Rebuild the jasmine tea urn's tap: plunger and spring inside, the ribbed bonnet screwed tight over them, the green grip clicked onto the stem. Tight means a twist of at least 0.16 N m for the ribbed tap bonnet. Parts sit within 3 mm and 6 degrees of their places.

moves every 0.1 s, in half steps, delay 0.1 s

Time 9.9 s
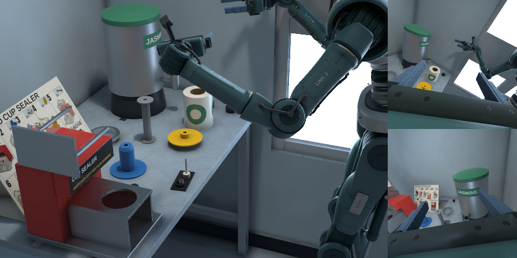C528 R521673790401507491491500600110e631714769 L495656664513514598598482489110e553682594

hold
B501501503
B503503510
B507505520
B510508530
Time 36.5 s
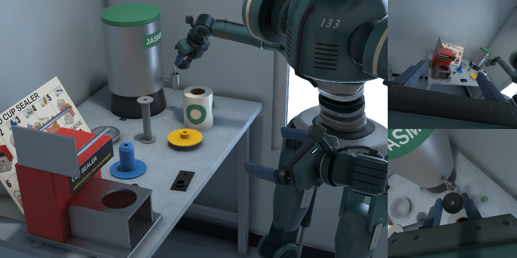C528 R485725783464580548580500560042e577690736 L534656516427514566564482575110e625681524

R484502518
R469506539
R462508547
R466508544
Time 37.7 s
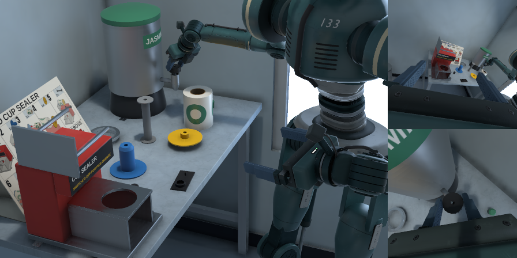C528 R476735794464580548580500560042e566691739 L534656516427514566564482575110e625682524

R500518500
R500514500
R500512500
R502508500
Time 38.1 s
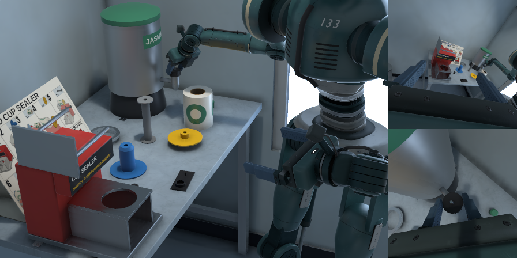C528 R476737794463579549580500560042e566691739 L534656516427514566564482575110e625681524

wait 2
R500506502
R499504502
R499504504
R501504506
R503504505
R507504504
R506504500
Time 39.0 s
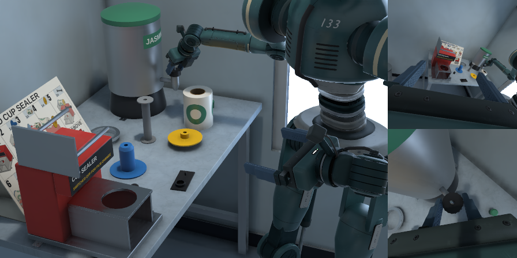C528 R476737794463580548580500560042e566691739 L534656516427514566564482575110e625682524

R508504498
R505504497
R503504495
R501504496
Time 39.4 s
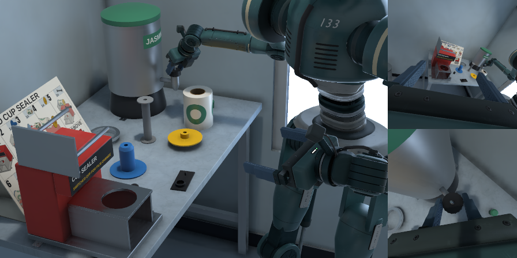C528 R476737794463579549580500560042e566691739 L534656516427514566564482575110e624682524

R499504496
R498504500
R499504502
R500508502
R502510501
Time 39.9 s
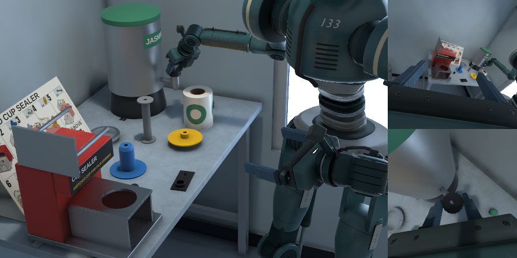C528 R476737794464579549580500560042e565691739 L534656516427514566564482575110e625682524

R502512500
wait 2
R504512501498516499500
R504512501498532499500e473524484
R504514501498538499500e465528482
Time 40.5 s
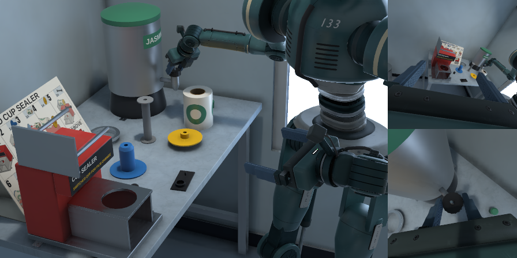C528 R476737794467579552584500554042e565692738 L534656516427514566564482575110e625682524

R506514500496538499500
R506514500496536499500
R506514500496530499520
R504514501496518499500
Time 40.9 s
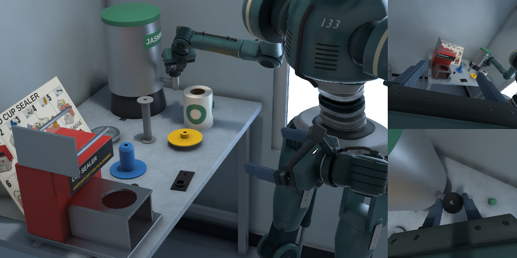C528 R476737794481579558595500531044e558696736 L534656516427514566564482575110e625682524

R500504502
hold
R501498498496500499500
R501498496480500495500
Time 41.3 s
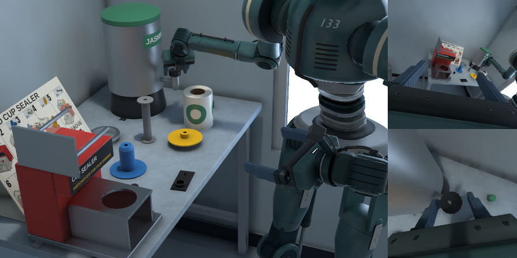C528 R477738794484580558597500526062e556697735 L534656516427514566564482575110e624682524

R502498491461500491500
R502496491442498490500
R502496491432496492500e441468527
R499494494441496496500
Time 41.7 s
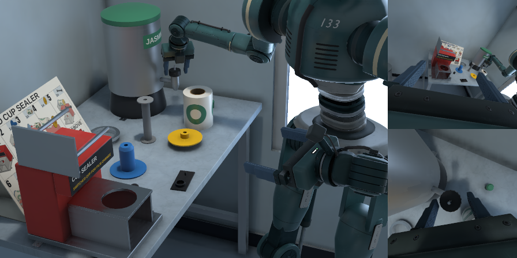C528 R478737793490597524597504526062e547692741 L534656516427514566564482575110e625682524

R497498495456496499496
R500498498477484498500
R500500500495472497500
R500500500503466497500
